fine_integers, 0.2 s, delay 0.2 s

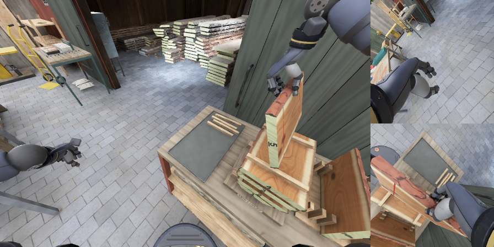R 500 -338 1272, -36 -48 -80, 49 63 -60, 18, tips 16 26 124, 22 59 126, 5 58 126, -12 56 122, -27 56 108. L 407 484 990, 0 0 -100, -84 -55 0, 29, tips 14 -25 124, 24 -68 125, 6 -69 126, -10 -40 66, -22 -39 59. Base. Head 0 45. Camera 135 0 1496, 70 0 -71, 0 -100 0
49977,-33832,127165,-9014,-26566,8864,1763,1635,2575,12443,2191,5891,12633,536,5785,12566,-1177,5600,12205,-2734,5552,10817,40677,48443,98998,27608,-14936,41,2862,1449,-2461,12430,2409,-6785,12525,611,-6860,12570,-1009,-4008,6585,-2155,-3884,5937,0,0,0,12,7864

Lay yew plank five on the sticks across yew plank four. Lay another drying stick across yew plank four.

42489,-38233,126894,-8180,-26479,9478,243,2051,7758,9537,1834,2662,10904,505,4241,11739,-1152,4971,11942,-2732,5545,10813,40443,48457,99179,27632,-14941,85,2874,1466,-2466,12432,2407,-6790,12523,608,-6866,12567,-1018,-4000,6536,-2133,-3925,5928,0,0,0,8,7865
